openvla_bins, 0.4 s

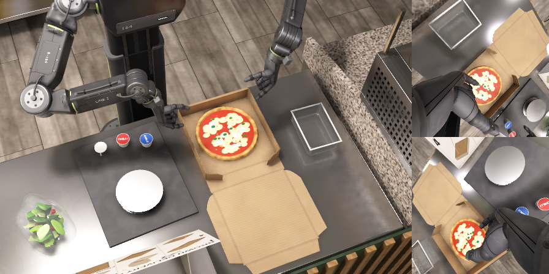R -71 -63 1849, 89 4 46, -30 81 51, 35, tips 13 6 105, 12 71 106, 5 36 63, -8 34 56, -18 32 50. L 148 -153 1874, -83 55 9, -42 -50 -76, 61, tips 12 10 103, 13 -89 104, 5 -37 62, -8 -34 56, -18 -33 51. Base. Camera 1736, 2 -53 -85

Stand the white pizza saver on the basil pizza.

75 159 146 75 106 140 42 128 137 128 128 118 128 128 128 128 128 128 128 128 128 128 128 128 128 128 128 128 191 128 128 128 128 128 128 128 128 128 128 128 128 128 128 128 128 128 128
